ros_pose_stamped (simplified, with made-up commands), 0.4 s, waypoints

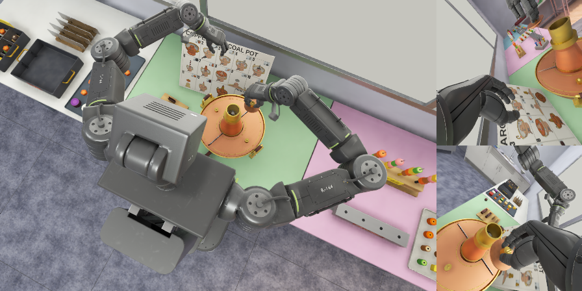R 423 -81 376, 0 0 -100, 10 99 0, 10, tips 13 27 104, 20 48 105, 6 51 106, -9 36 47, -18 35 43. L 588 136 333, 2 -9 -100, -21 97 -9, 21, tips 13 -23 105, 20 -56 106, 5 -56 105, -9 -34 55, -18 -33 50. Base. Camera 24 -140 1228, 24 12 -96, 43 -90 0
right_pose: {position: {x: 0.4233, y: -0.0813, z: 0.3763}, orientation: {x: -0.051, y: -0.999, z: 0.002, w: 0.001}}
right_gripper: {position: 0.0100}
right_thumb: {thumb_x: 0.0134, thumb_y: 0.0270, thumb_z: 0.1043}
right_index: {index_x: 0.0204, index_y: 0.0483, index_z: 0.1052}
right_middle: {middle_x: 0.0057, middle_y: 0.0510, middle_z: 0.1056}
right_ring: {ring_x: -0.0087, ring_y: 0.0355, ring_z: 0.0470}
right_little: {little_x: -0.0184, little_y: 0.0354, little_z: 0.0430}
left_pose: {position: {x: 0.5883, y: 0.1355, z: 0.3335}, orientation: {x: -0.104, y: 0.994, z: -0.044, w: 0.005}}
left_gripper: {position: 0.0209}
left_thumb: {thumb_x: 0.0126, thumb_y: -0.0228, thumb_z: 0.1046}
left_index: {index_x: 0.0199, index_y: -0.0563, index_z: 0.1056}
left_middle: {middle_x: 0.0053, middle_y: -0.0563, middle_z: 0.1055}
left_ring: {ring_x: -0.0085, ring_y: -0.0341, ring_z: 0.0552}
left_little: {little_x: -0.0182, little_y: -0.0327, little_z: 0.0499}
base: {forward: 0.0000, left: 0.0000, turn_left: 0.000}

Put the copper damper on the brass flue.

right_pose: {position: {x: 0.3908, y: -0.0223, z: 0.3651}, orientation: {x: 0.043, y: -0.999, z: 0.002, w: 0.002}}
right_gripper: {position: 0.0000}
right_thumb: {thumb_x: 0.0149, thumb_y: 0.0421, thumb_z: 0.0993}
right_index: {index_x: 0.0189, index_y: 0.0419, index_z: 0.1030}
right_middle: {middle_x: 0.0051, middle_y: 0.0421, middle_z: 0.1016}
right_ring: {ring_x: -0.0089, ring_y: 0.0349, ring_z: 0.0475}
right_little: {little_x: -0.0180, little_y: 0.0355, little_z: 0.0431}
left_pose: {position: {x: 0.5884, y: 0.1364, z: 0.3332}, orientation: {x: -0.105, y: 0.993, z: -0.045, w: 0.005}}
left_gripper: {position: 0.0210}
left_thumb: {thumb_x: 0.0127, thumb_y: -0.0222, thumb_z: 0.1046}
left_index: {index_x: 0.0204, index_y: -0.0563, index_z: 0.1056}
left_middle: {middle_x: 0.0053, middle_y: -0.0563, middle_z: 0.1054}
left_ring: {ring_x: -0.0085, ring_y: -0.0341, ring_z: 0.0545}
left_little: {little_x: -0.0180, little_y: -0.0327, little_z: 0.0499}
base: {forward: 0.0001, left: -0.0001, turn_left: 0.000}
